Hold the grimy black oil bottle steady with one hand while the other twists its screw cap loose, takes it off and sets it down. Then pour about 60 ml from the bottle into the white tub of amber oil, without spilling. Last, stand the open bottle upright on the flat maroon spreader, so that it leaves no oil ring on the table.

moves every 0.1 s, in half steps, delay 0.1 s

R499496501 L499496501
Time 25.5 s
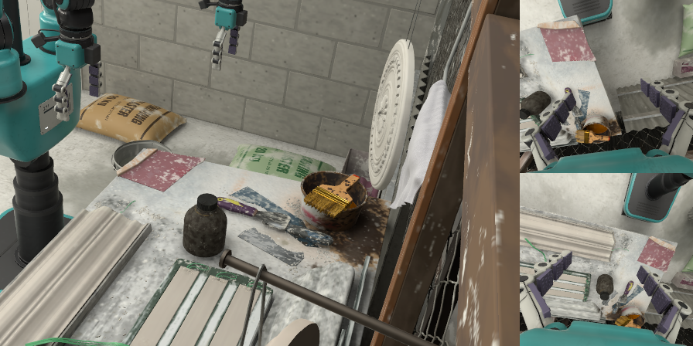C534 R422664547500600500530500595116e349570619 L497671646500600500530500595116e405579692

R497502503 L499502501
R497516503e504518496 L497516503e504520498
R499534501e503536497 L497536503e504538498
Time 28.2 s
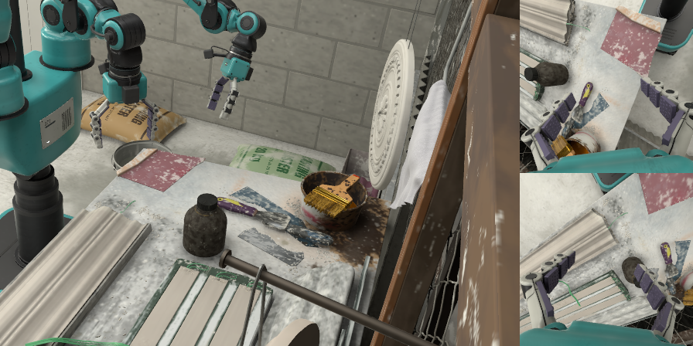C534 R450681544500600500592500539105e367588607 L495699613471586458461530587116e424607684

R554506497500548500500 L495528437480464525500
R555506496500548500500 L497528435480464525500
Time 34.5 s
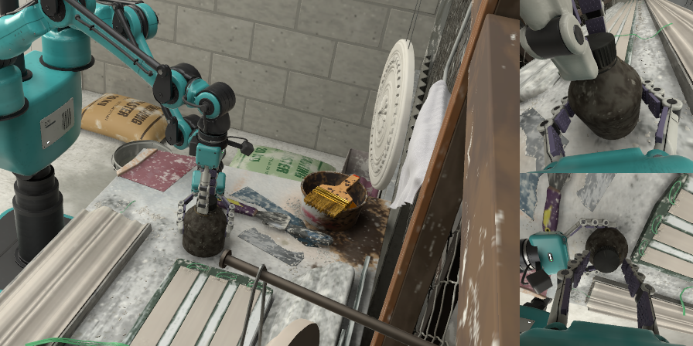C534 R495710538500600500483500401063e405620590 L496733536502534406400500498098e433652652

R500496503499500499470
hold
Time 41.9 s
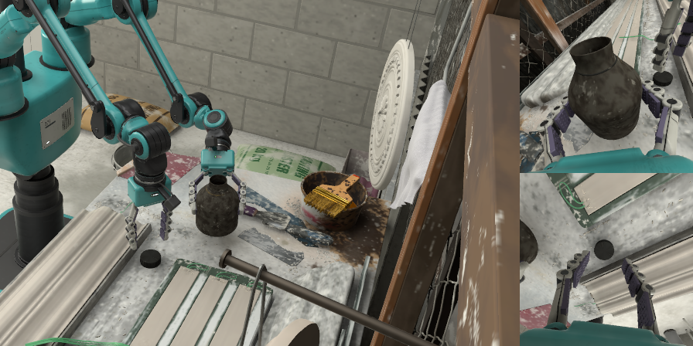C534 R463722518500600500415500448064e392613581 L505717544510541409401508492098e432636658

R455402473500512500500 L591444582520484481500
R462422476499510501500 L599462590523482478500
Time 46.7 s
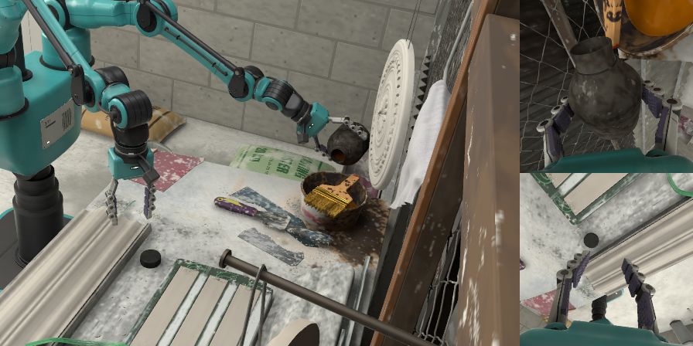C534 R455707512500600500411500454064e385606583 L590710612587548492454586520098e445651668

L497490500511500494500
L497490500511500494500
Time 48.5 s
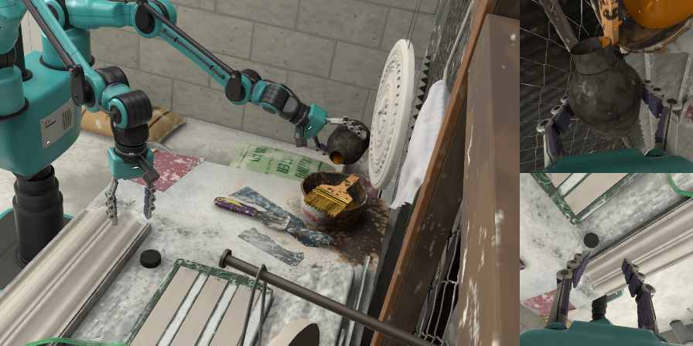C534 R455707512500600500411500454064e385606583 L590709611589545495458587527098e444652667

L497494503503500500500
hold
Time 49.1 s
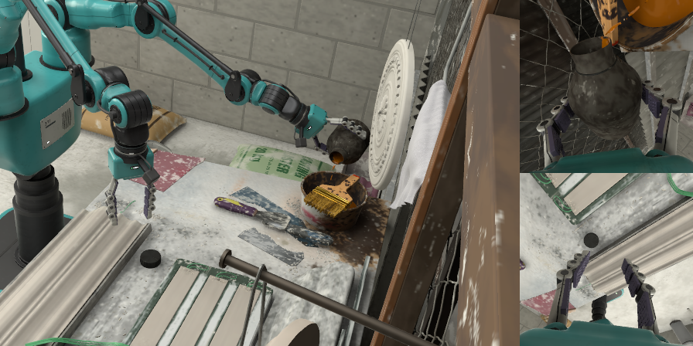C534 R455707512500600500411500454064e385606583 L590708611590544497459586530098e444652666

hold
hold
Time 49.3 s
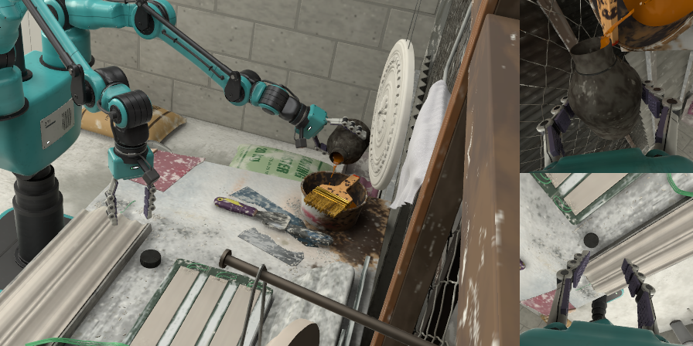C534 R455707512500600500411500454064e385606583 L590708611590544497459586530098e444652666

hold
hold
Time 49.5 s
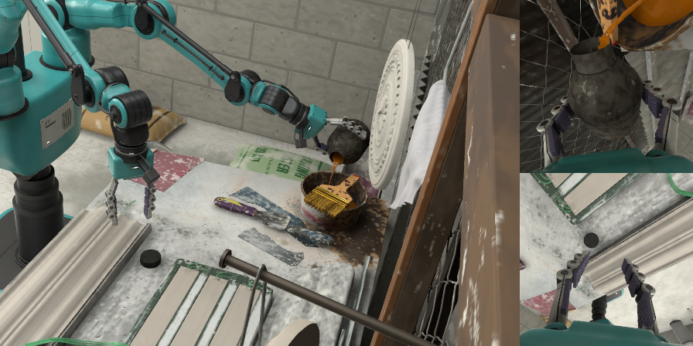C534 R455707513500600500411500454064e385606583 L590708611590544497459586530098e444652666

hold
hold
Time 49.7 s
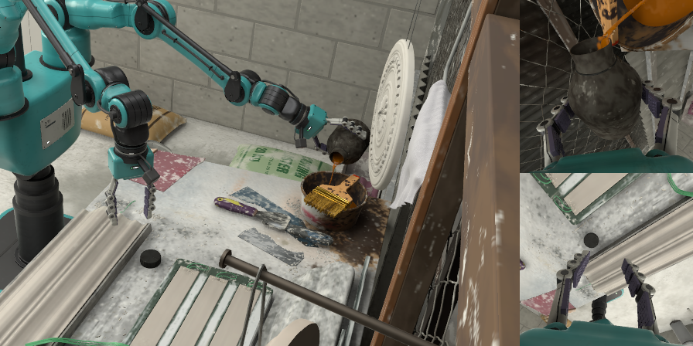C534 R455707512500600500411500454064e385606583 L590708611590544497459586530098e444652666

hold
hold
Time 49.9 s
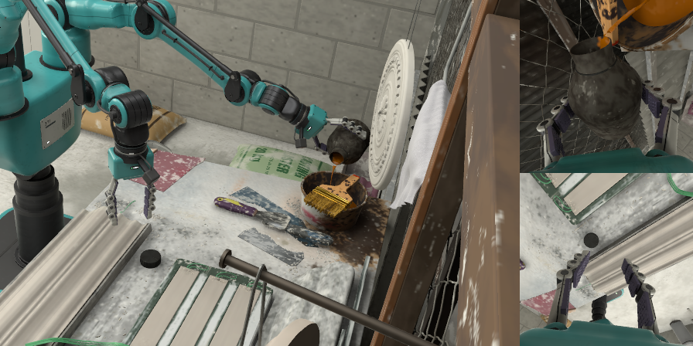C534 R455707512500600500411500454064e385606583 L590708611590544497459586530098e444652666

hold
hold
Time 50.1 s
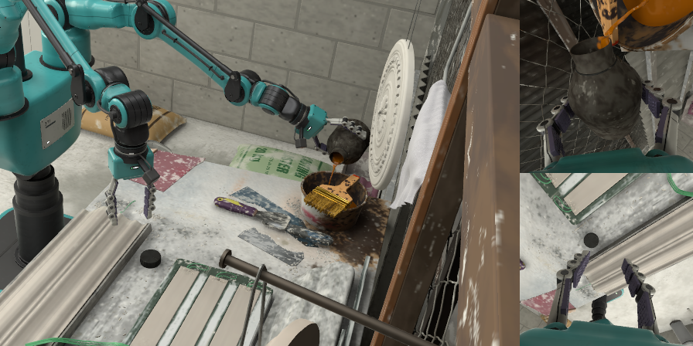C534 R455707512500600500411500454064e385606583 L590708611590544497459586530098e444652666

hold
hold
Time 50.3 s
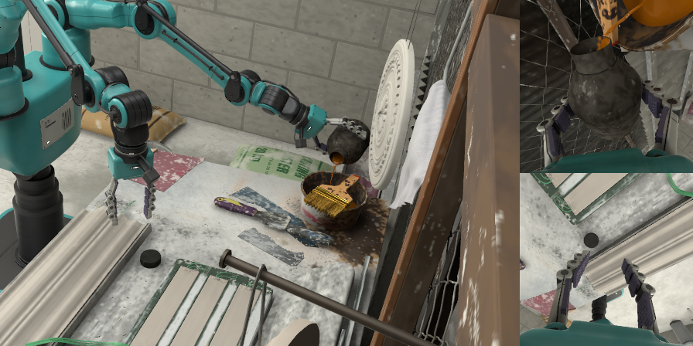C534 R455707512500600500411500454064e385606583 L590708611590544497459586530098e444652666

hold
L497494503501500499500
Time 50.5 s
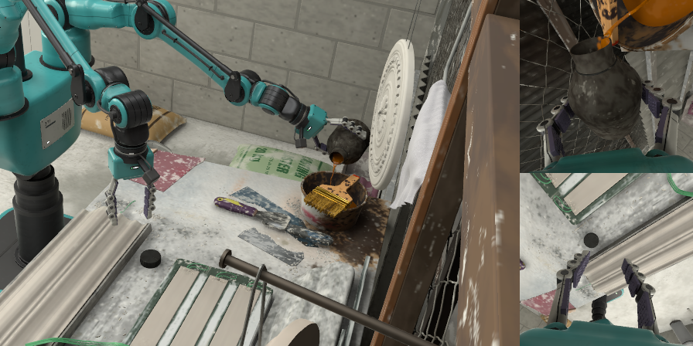C534 R455707512500600500411500454064e385606583 L590708611590544497459586530098e444652666

L497492503506500497500
L496490502507500495500
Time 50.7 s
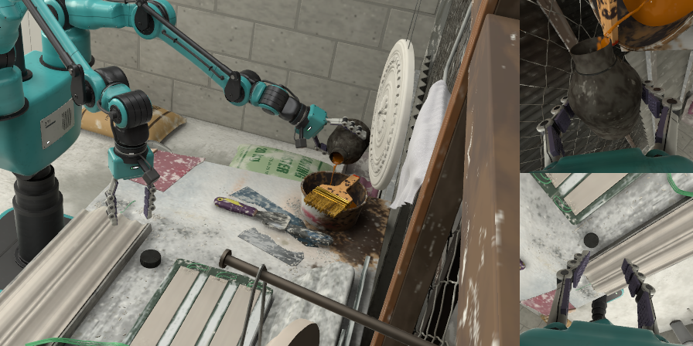C534 R455707513500600500411500454064e385606583 L590708611590544497459586531098e444652666

L497490500510500495500
hold
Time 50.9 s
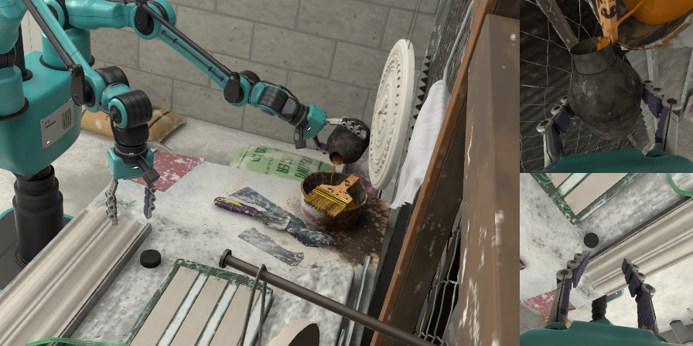C534 R455707512500600500411500454064e385606583 L590708611591542499461586534098e444653666

hold
L497494503
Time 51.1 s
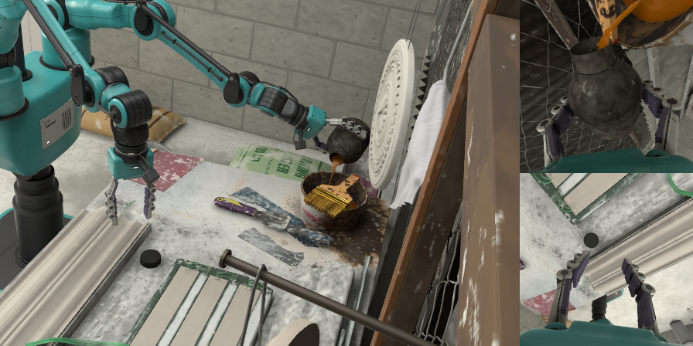C534 R455707512500600500411500454064e385606583 L590707611591542499461585535098e444653665

hold
hold
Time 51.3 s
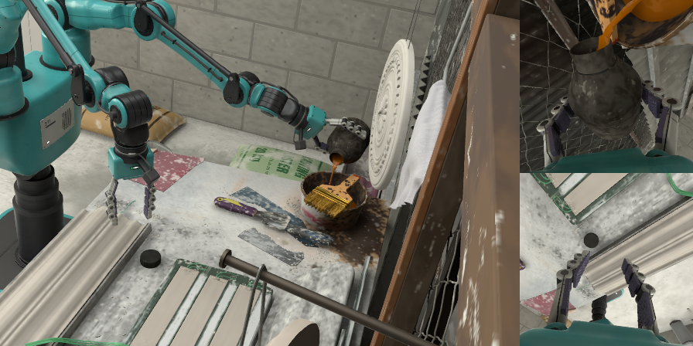C534 R455707512500600500411500454064e385606583 L590707611591542499461585535098e444653665

hold
hold
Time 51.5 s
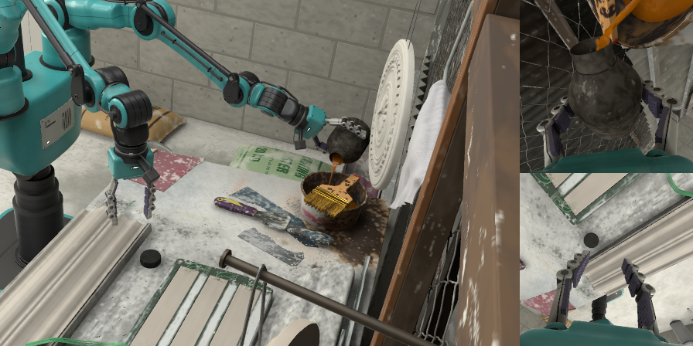C534 R455707512500600500411500454064e385606583 L590707611591542499461585535098e443653665

hold
hold
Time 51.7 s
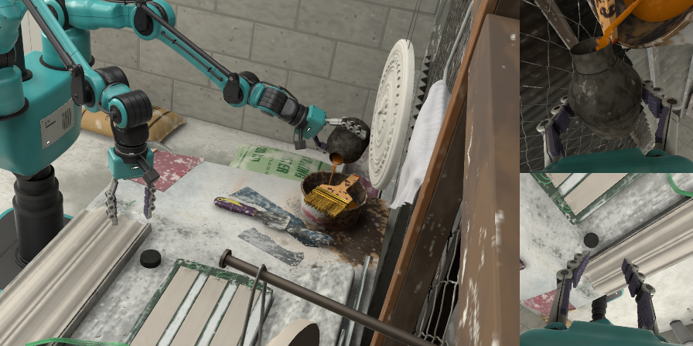C534 R455707512500600500411500454064e385606583 L590707611591542499461585535098e444653665

hold
hold
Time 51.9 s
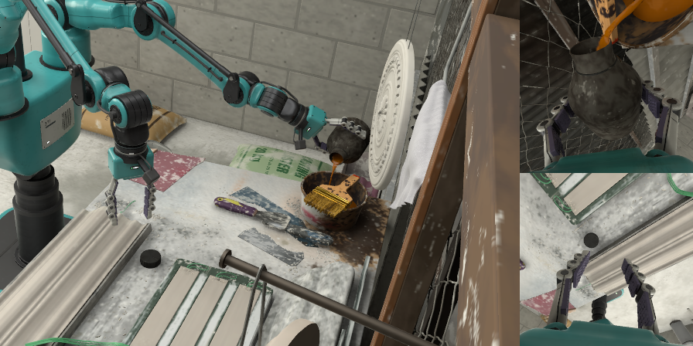C534 R455707512500600500411500454064e385606583 L590707611591542499461585535098e444653665

hold
hold
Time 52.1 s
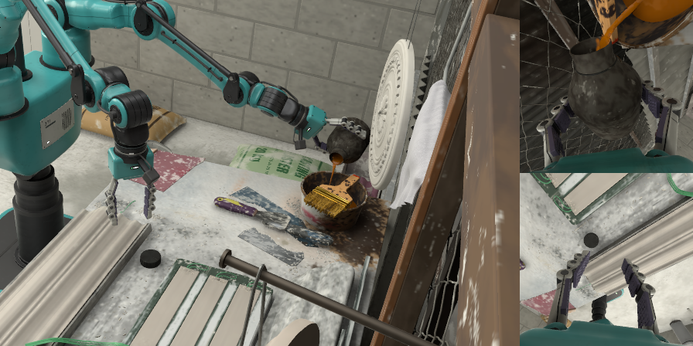C534 R455707512500600500411500454064e385606583 L590707611591542499461585535098e444653665

hold
hold
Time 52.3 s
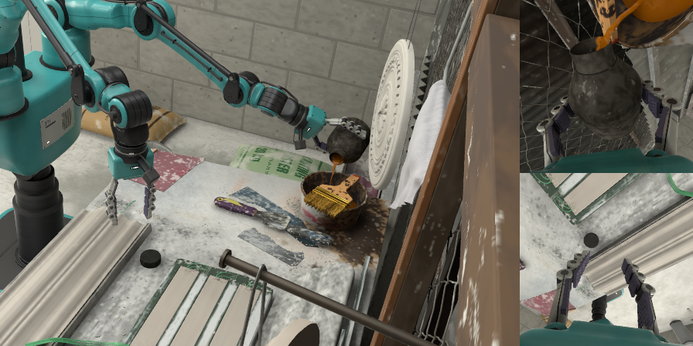C534 R455707512500600500411500454064e385606583 L590707611591542499461585535098e444653665

hold
hold
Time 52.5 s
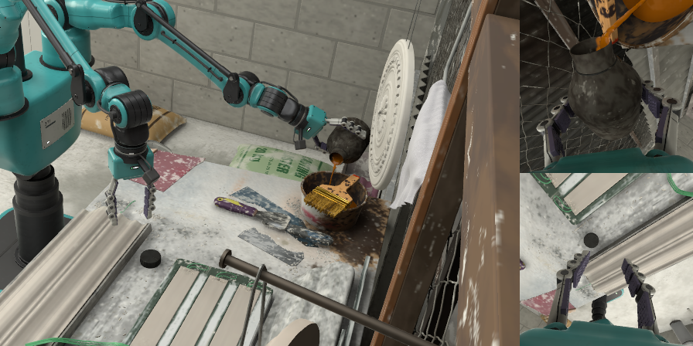C534 R455707512500600500411500454064e385606583 L590707611591542499461585535098e443653665

hold
L497494503501500499500
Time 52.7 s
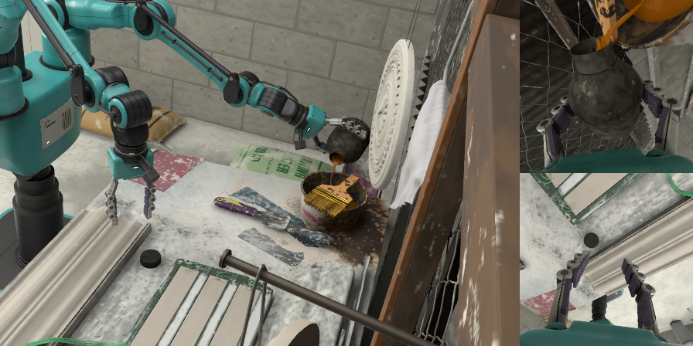C534 R455707512500600500411500454064e385606583 L590707611591542499461585535098e444653665

hold
hold
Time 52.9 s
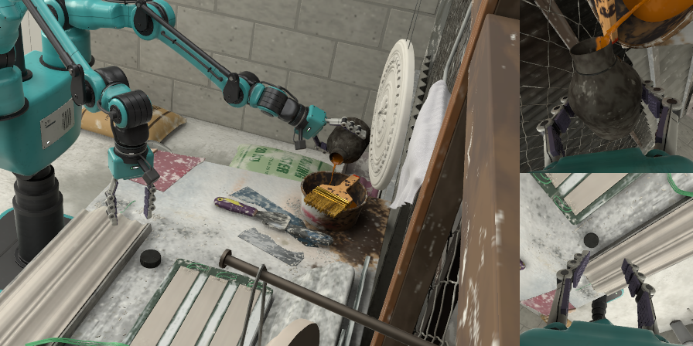C534 R455707512500600500411500454064e385606583 L590707611591541499461585535098e443653665

hold
hold
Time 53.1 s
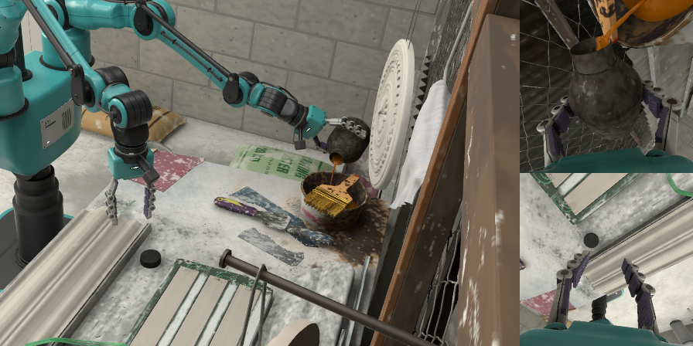C534 R455707512500600500411500454064e385606583 L590707611591541499462585535098e443653665

hold
hold
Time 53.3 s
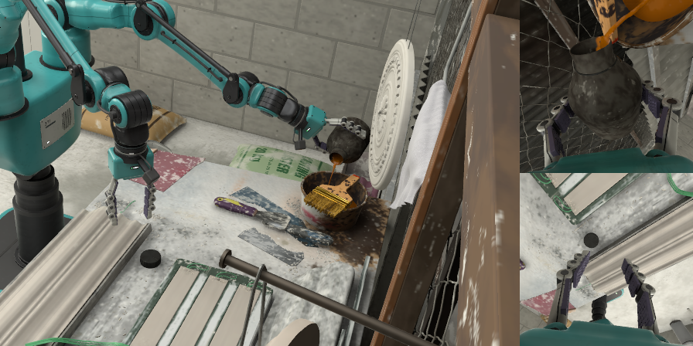C534 R455707512500600500411500454064e385606583 L590707611591541499462585535098e443653665

L499496501497500500500
L497498503492500503500
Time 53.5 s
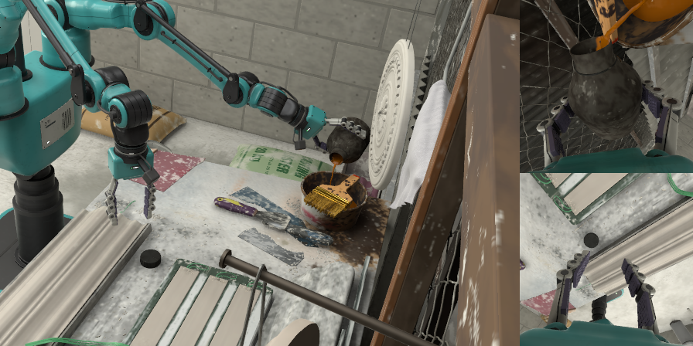C534 R455707512500600500411500454064e385606583 L590707611591541499462585535098e443653665

L499502504486500506500
L499506507478500512500
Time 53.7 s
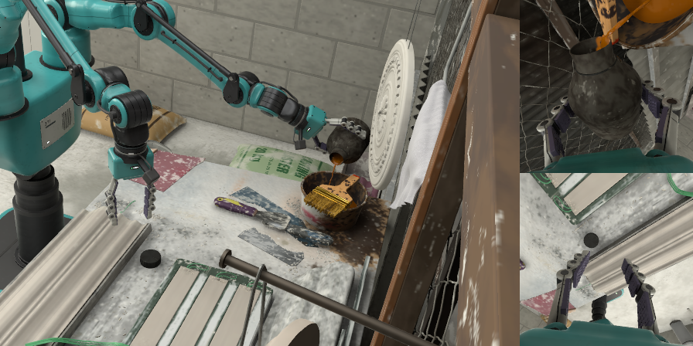C534 R455707512500600500411500454064e385606583 L590708611590543498460586532098e444652666

L500508508471500514500
L500510508464500519500
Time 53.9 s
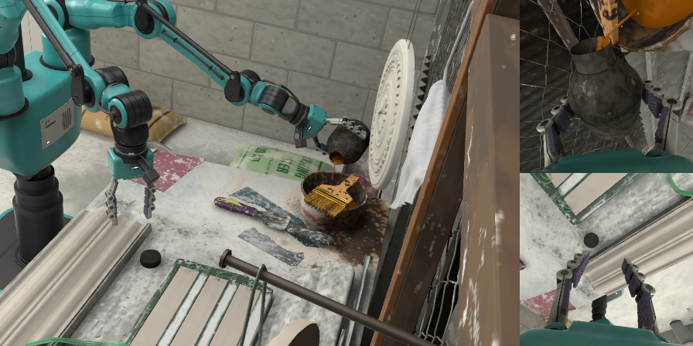C534 R455707512500600500411500454064e385606583 L590709611589546495457586525098e444652667

L500508508460500520500
L499504504459502522500
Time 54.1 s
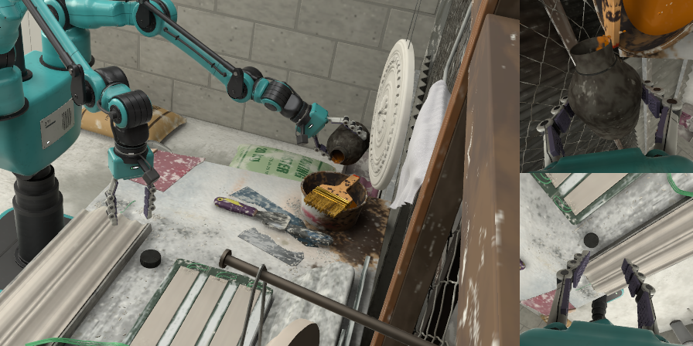C534 R455707513500600500411500454064e385606583 L590710612586550489452586515098e445651669

L496500502459502522500
L486494498457500521500
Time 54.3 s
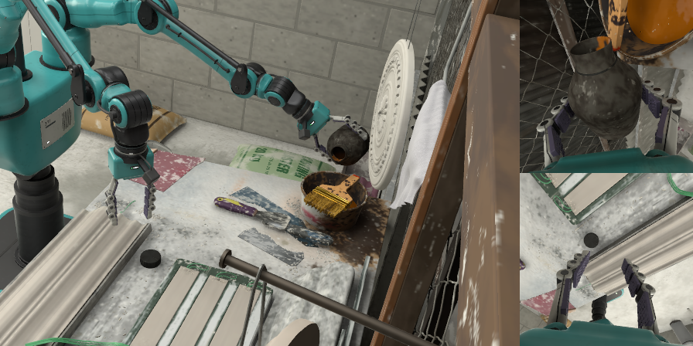C534 R455707513500600500411500454064e385606583 L590711612582554483446584505098e446649671

L474488493457500521500
L458480489457500521500
